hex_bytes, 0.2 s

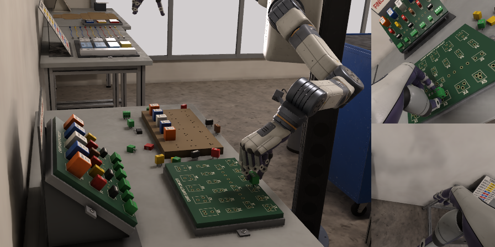R -144 227 1930, 0 100 0, -99 0 17, 96, tips 15 -12 123, 21 106 124, 4 106 125, -13 107 122, -28 104 102. L 182 490 995, 0 100 0, 96 0 27, 4, tips 15 -34 124, 16 -61 125, 6 -45 63, -10 -43 56, -22 -41 51. Base. Camera 554, 1 35 94, 100 -4 0

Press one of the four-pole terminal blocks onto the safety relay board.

8008008008008008000008008008008008008008008008008008008008008008007F680280F800800800FFF800800800800800800800800800800800800800800800800800800
